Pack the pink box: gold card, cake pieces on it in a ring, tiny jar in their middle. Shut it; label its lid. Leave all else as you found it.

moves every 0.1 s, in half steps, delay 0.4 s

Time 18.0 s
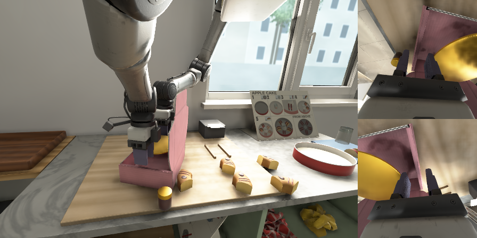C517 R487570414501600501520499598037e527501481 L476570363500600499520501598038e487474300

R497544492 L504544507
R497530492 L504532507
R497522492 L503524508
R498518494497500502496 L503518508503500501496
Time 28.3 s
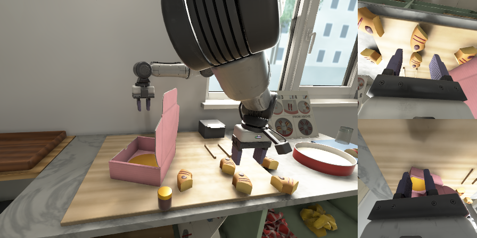C517 R458549444500600500593500537029e533495477 L554567366499600508401500486063e511485303

L498562501e504520528
L500554500500500500497e503518527
L500546500
L501538497
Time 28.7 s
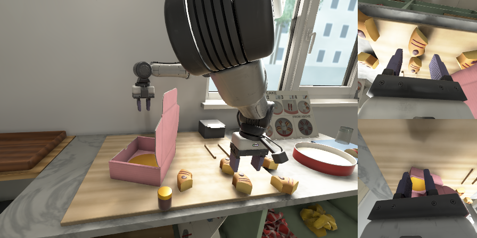C517 R458549444500600500593500537029e533495477 L553576366499600508401500486060e512489307

L499524498
L498508501
hold
L500498500500500500497
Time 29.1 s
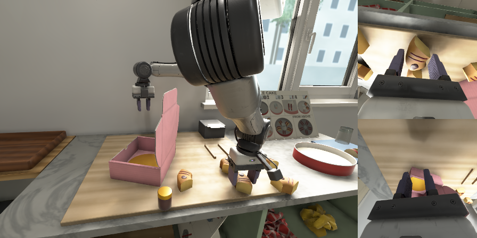C517 R458549444500600500593500537029e533494477 L553587366499600508401500486057e513492312

L500500500
hold
L500500500500500500497
hold
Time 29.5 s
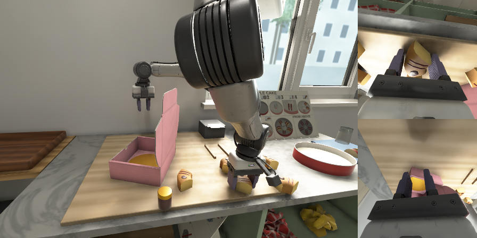C517 R458549444500600500593500537029e533494477 L553589366499600508401500486057e514492312

L500500500500500500497
hold
L500500500500500500497
hold
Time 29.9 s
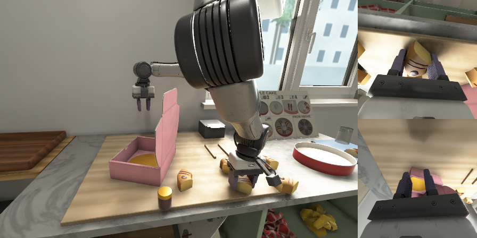C517 R458549444500600500593500537029e533494477 L553589366499600508401500486051e514492312

hold
L500500500500500500497
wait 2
L500500500500500500497
hold
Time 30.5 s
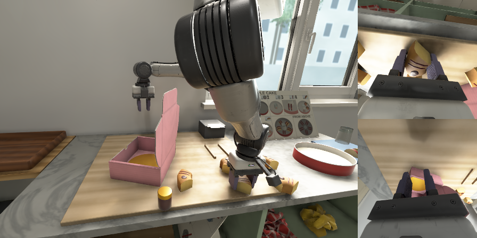C517 R458549444500600500593500537029e533494477 L553589366499600508401500486047e514492312

hold
L500472500500500500497
L499444498
L490434492
L478442484500502500500
L454460473500502500497
L432476461500504500500e440464465
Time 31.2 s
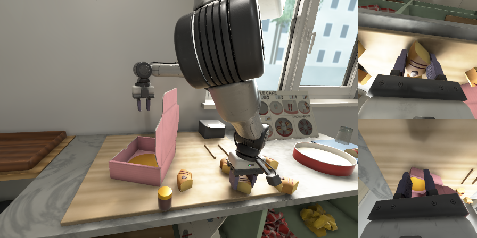C517 R458549444500600500593500537029e533494477 L553586366499600508401500486045e513490309

L407488448e424456463
L393490438500504500500e419444462
L385490436500504500500e417438463
L383488440501506502500e420434468
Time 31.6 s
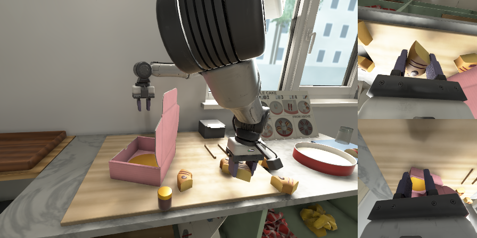C517 R459549444500600500593500537029e533494477 L546575362499600508401500487044e504484302

L382488445501506502500
L379486449500506500500
L378486457500508500500
L376486466500510500500
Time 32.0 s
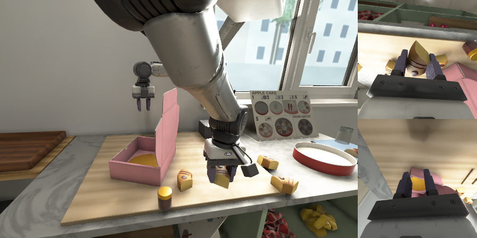C517 R458549444500600500593500537029e533495477 L525573350499600508400500490043e488472295

L376486477500510500500
L378484491500510500500
L389484512500510500500
L405486533500512500500
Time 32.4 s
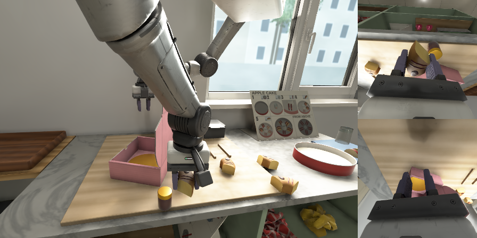C517 R458549444500600500593500537029e533495477 L500570340499600508400500496043e474459291

L427490556500512500500
L444492576500512500500
L468494599500510500500
L486496616500510500500e474546555
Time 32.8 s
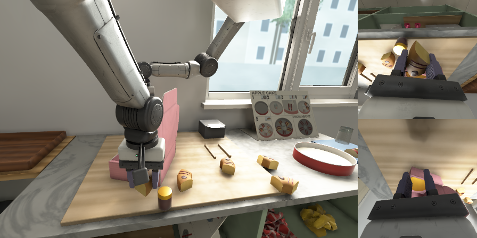C517 R458549444500600500593500537029e533495477 L476567340500600508400500503043e465452294

L504500625500510500500
L515502628498510501500
L529504624500508500500
L534504616500506500500
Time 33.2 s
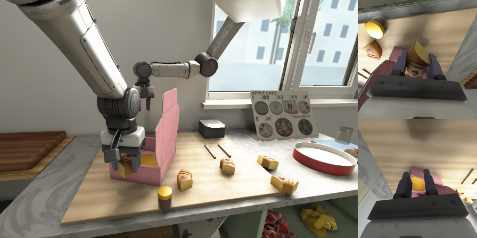C517 R458549444500600500593500537029e533495477 L466565356501600508401500511043e459458302

L527504590500506500500
L518502562
L509500530
L504500509
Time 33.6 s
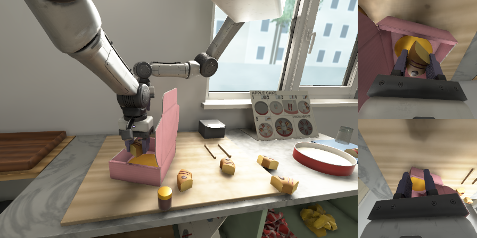C517 R458549444500600500593500537029e533495477 L470566382501600508402500517043e458471317

L500500500
hold
L502504499
L511524495
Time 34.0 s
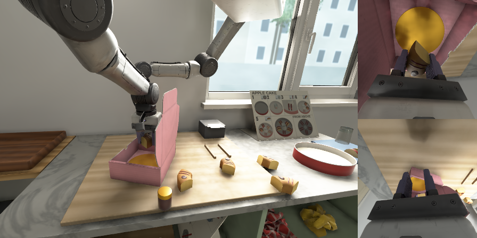C517 R458549444500600500593500537029e533495477 L473566393501600508402500520043e458476323

L522546493
L520560494
L511564498
L502562499
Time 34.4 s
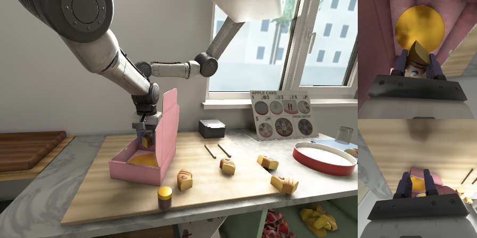C517 R458549444500600500593500537029e533495477 L473567393501600508402500519043e459477323

L500556500e512522526
L500542500e507516522
L498528501501500502512e505510516
L500514500e504506507
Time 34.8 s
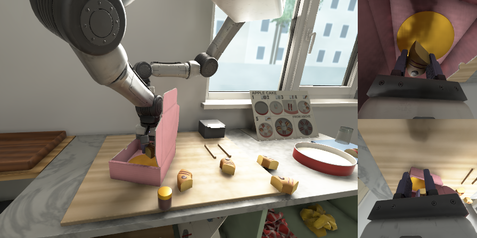C517 R458549444500600500593500537029e533495477 L476580392502600508402500519043e463483327

hold
hold
hold
hold
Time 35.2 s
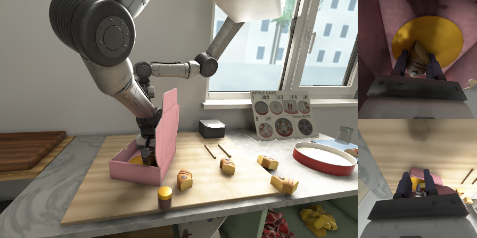C517 R458549444500600500593500537029e533494477 L476588392501600508402499520043e464485331

hold
hold
L500474500
L498448501500500500460
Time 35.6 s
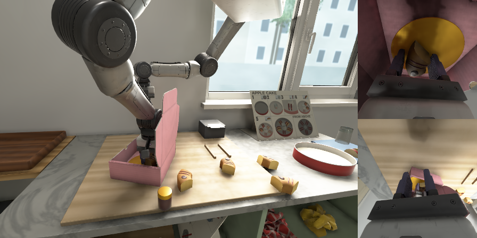C517 R458549444500600500593500537029e533495477 L476588392501600508402499520055e464485331

L493442500500500500460
L489454502499500498460
L470474505499500498461
L447490510500500500500
L437500512
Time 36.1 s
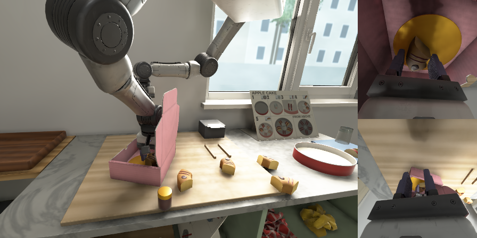C517 R458549444500600500593500537029e533495477 L476581392501600508402499520055e462482327

L443508511
L464526507
L483544504
L503552501
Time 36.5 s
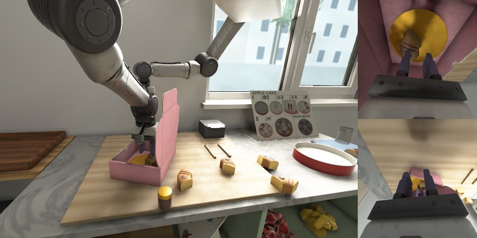C517 R458549444500600500593500537029e533495477 L469576394501600508402500520021e458479328

L509546499
L518528495
L527512494
L532502494
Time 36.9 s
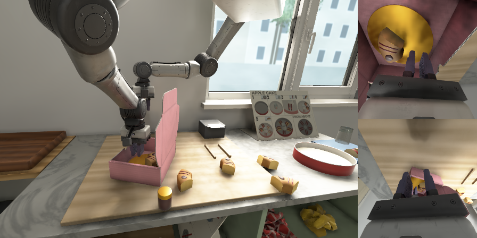C517 R458549444500600500593500537029e533495477 L462583395502600508402500520014e459482332

L527500497
L523500495
L523500495
L523500495
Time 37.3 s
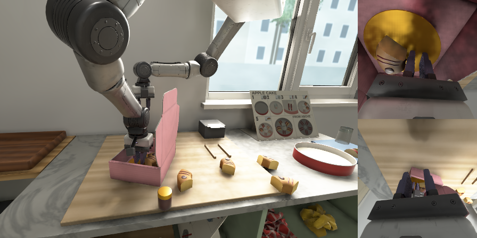C517 R458549444500600500593500537029e533495477 L466588394501600508402500520014e462484333

L519500497
L513500499
hold
hold
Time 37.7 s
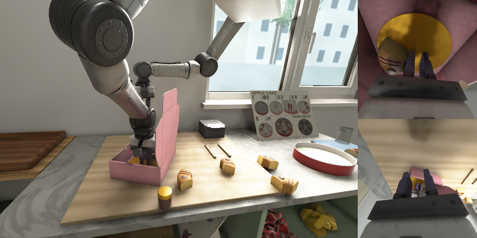C517 R458549444500600500593500537029e533495477 L471588393501600508402500520014e464485331

L500500500
L498498501
L493490500
L485476503e482484495
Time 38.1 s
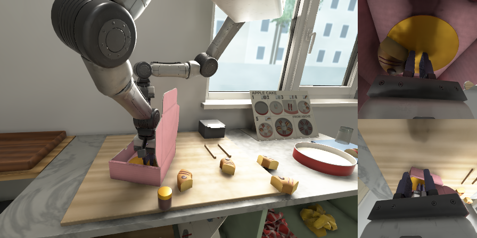C517 R458549444500600500593500537029e533495477 L474588393501600508402500520014e464485331

L482450502e473472484
L483428499500500500540
L486426485500500500540
L487440468500498500540
L487462442497498499540
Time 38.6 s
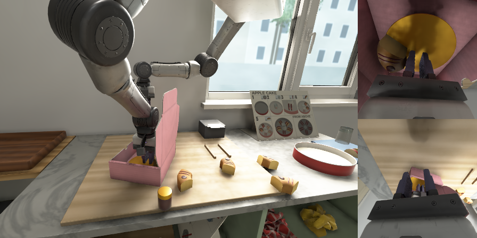C517 R458549444500600500593500537029e533495477 L472584393501600508402500520014e461482329

L486480419497496499536
L487494394497496499500
L489498379497496499500
L494500368497494499500
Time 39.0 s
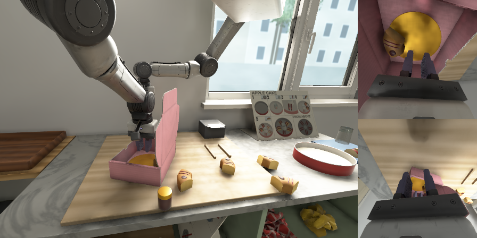C517 R458549444500600500593500537029e533495477 L469571389501600508402499519031e458474320

L502500370496494500500
L518500377496492500500
L535500387496492500500
L550498408496492500500
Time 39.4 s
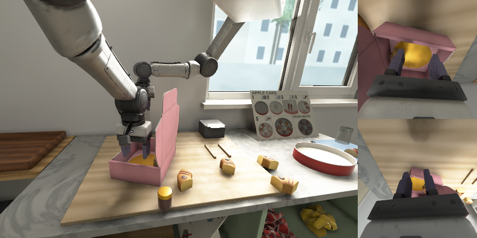C517 R458549444500600500593500537029e533495477 L466569367501600506401500516062e459463306

L563498431496492500500
L577498460496492500500
L590498485496492500500e524512489
L601498513498492501500
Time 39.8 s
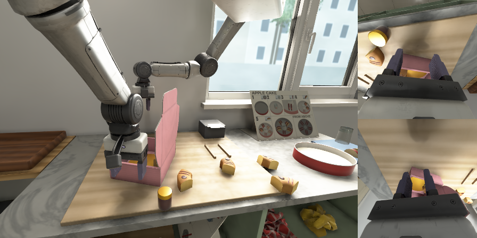C517 R458549444500600500593500537029e533495477 L471569342501600503401500511062e464454296

L609498537500492500500
L614498555500492500500
L611498569500492500500
L604498581500494500500
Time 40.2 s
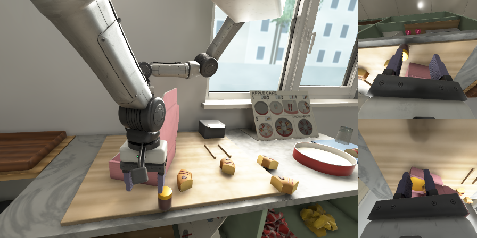C517 R458549444500600500593500537029e533495477 L487568335500600500400500505062e470456293

L598498587499496498500
L593498590500496500500e552576548
L590498592500496500500
L585498595500496500500
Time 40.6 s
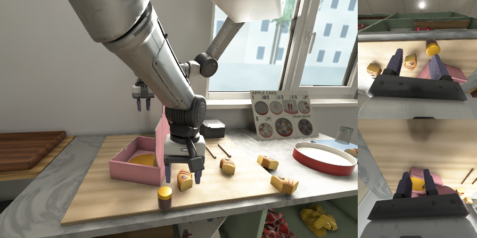C517 R458549444500600500593500537029e533495477 L510568347500600500400500499062e480469296

L584498598500496500500
L580498596500496500500
L573498588500496500500e560556571
L555498571
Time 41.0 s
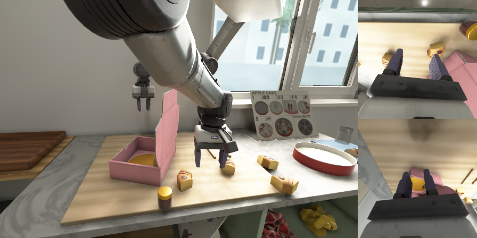C517 R458549444500600500593500537029e533494477 L529567366500600500400500496062e492485307

L536500548500498500500
L518500521
hold
hold
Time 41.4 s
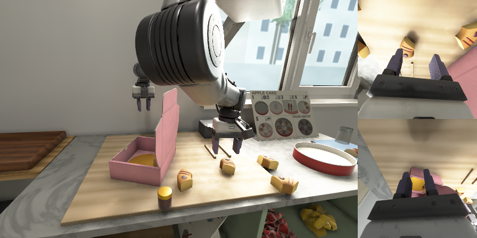C517 R459549444500600500593500537029e533495477 L545567385500600500400500493062e504496320

hold
L500522500
L500546500502500499497
L501564502
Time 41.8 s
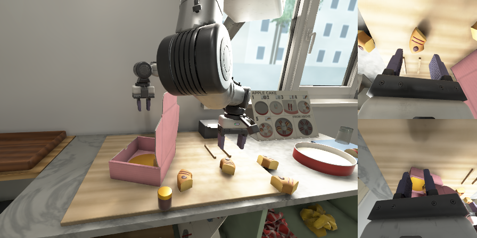C517 R458549444500600500593500537029e533495477 L548567389500600500400500493062e507498323

L500566500
L500562500
L500554500500500500497
L500546500e502510522
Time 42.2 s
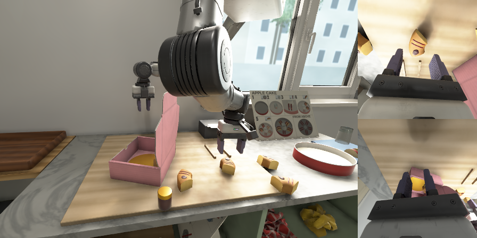C517 R458549444500600500593500537029e533495477 L548575389500600501400500493062e508499325

L499538503
L498524501
hold
hold
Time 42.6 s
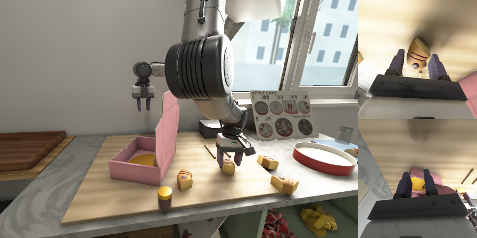C517 R458549444500600500593500537029e533495477 L549587389500600500400500493056e509501329

L500500500500500500497
hold
hold
hold
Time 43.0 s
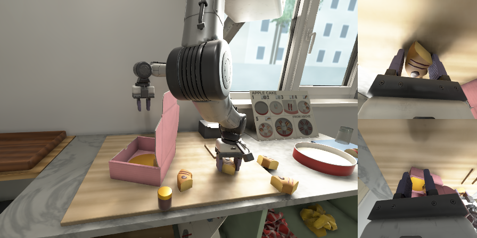C517 R458549444500600500593500537029e533495477 L548590389500600501400500493056e510501331

L500500500500500500497
hold
L500500500500500500497
hold
hold
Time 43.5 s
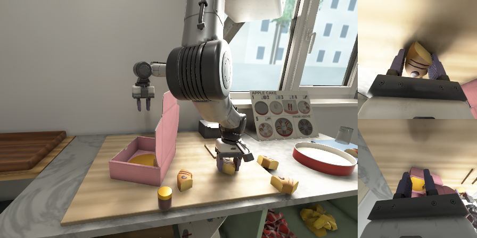C517 R458549444500600500593500537029e533495477 L548590389500600501400500493050e510501331

L500500500500500500497
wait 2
L500472500500500500497
L499444498
L494430490499502498500
L483436478500504500497
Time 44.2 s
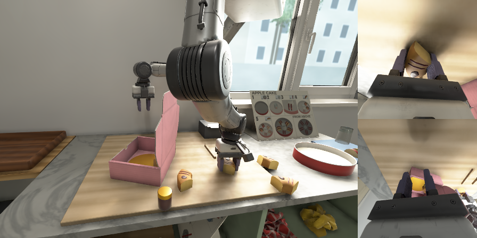C517 R458549444500600500593500537029e533495477 L548590389500600501400500493047e510501331

L467448459500506500500
L451460439500508500500e445462445
L435466421500510500500e432450434
L426466410500512500497e425436427
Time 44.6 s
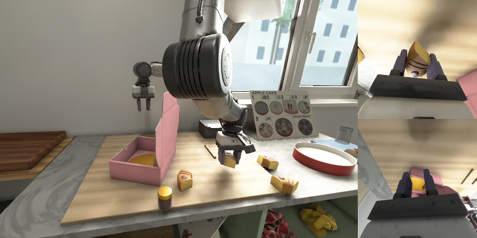C517 R458549444500600500593500537029e533495477 L547579388501600500400501493045e506499324

L418466405500516500500
L415466408500518500500
L409466411498520501500
L409468414498524501500
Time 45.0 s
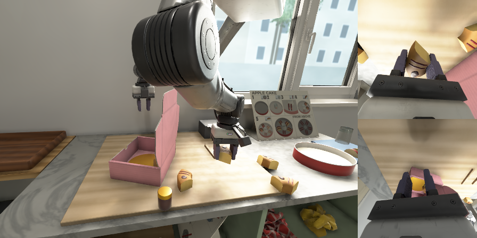C517 R458549444500600500593500537029e533495477 L537570375501600501400501499044e494489311

L403470420500528500500
L399474424500532500500
L393476433500536500497
L389480445500542500500
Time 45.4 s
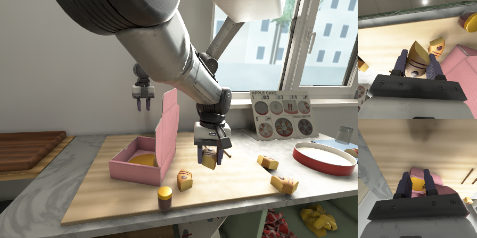C517 R458549444500600500593500537029e533495477 L519563356500600500401500513043e479471298

L391486463500546500500
L399492484500548500500
L409500511500552500500
L419506533500556500500
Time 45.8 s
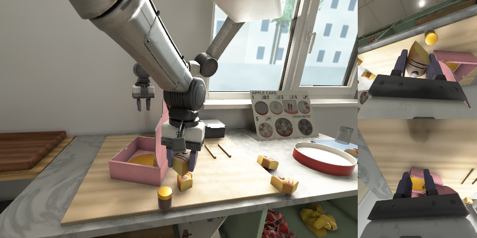C517 R458549444500600500593500537029e533495477 L498558341501600500407501536043e467452292

L435516561500558500500e464522540
L450520582500558500500
L469524603500556500500
L484528615500554500500
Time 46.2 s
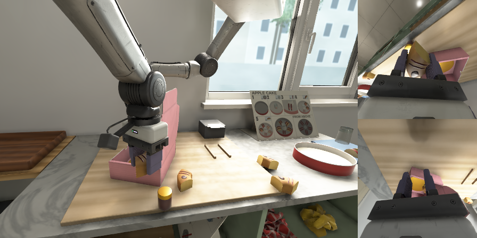C517 R458549444500600500593500537029e533495477 L478557340500600500425501567043e461446293

L498530620500550500500
L509526613500544500500
L511520591500532500500
L508514564500522500500
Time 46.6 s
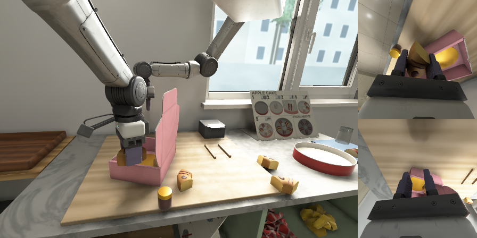C517 R458549444500600500593500537029e533494477 L468561357501600500458501591043e454457306

L504508528
L502502511501504502500
hold
hold
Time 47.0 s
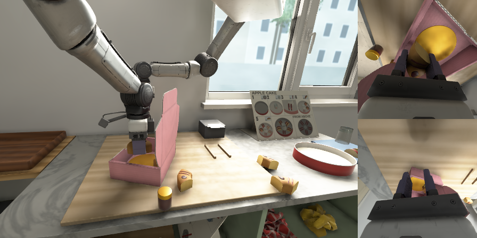C517 R458549444500600500593500537029e533494477 L470566379501600500484501599042e451467321

L512522497
L523546495
L523562495
L511564498
